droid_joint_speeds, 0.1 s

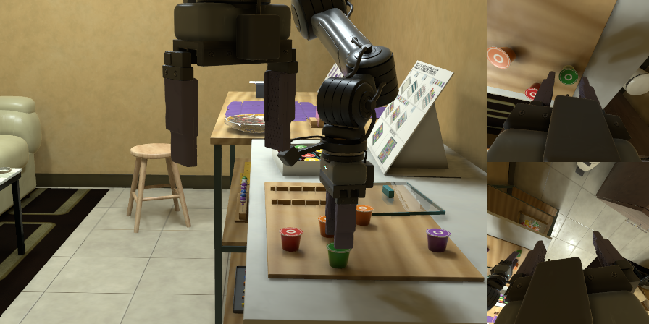R joints 82 24 -107 64 -68 2 131, 578 -213 278, 0 0 -100, 0 -100 0, 94. L joints 14 12 -35 69 -50 -66 138, 401 120 61, 0 0 -100, 85 -53 0, 49. Torso joints 681. Base. Camera 1000 -517 389, -78 58 -24, 60 80 1

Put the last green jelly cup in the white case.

[0.00, 0.01, 0.00, 0.02, 0.00, -0.01, 0.01, 0.00, 0.05, -0.02, -0.16, -0.22, 0.26, 0.17, -0.15, 0.48, 0.000, 0.000, 0.000, 0.00]
